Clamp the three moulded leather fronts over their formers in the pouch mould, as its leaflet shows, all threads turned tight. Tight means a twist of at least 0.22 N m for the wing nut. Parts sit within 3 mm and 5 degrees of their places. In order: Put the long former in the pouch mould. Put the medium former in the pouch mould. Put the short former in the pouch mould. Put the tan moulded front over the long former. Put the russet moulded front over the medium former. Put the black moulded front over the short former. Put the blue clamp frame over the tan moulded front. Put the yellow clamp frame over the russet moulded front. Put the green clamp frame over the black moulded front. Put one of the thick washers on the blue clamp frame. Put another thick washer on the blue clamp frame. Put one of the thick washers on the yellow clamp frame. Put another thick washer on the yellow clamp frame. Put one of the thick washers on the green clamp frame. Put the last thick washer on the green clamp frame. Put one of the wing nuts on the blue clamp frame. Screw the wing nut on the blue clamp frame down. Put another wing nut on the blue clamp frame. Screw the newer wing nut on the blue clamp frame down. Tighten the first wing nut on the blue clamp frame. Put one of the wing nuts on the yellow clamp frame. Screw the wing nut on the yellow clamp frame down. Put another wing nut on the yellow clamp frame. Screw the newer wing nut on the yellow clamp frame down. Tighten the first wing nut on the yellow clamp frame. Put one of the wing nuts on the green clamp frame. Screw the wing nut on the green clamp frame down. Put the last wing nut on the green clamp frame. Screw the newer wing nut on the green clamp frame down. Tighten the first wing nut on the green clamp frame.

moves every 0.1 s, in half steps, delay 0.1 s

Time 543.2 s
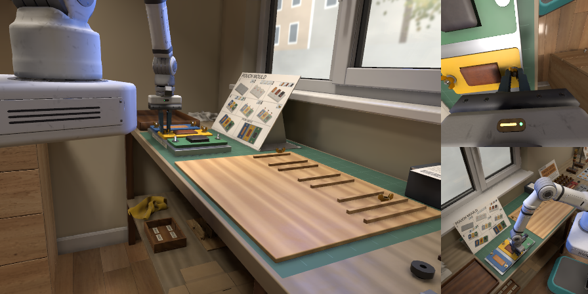C514 R453561523500600500407500463014e443420481

R500496500500504500517
hold
hold
hold
hold
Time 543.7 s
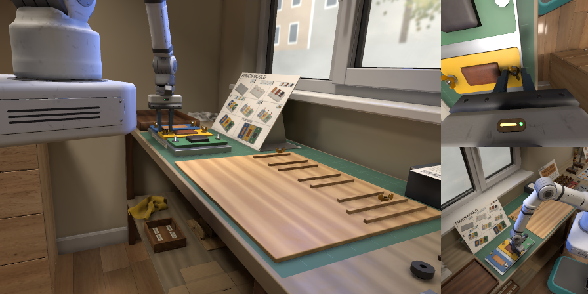C514 R454560523500600500407500464031e443419481

hold
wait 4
R500502500
hold
hold
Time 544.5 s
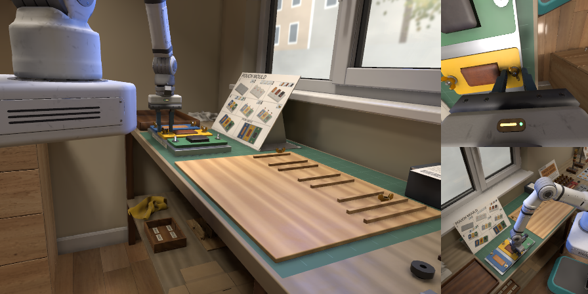C514 R453561523500600500406500465031e443419481

hold
R507472498500496500514
R516448495500486500500
R540452488500466500500
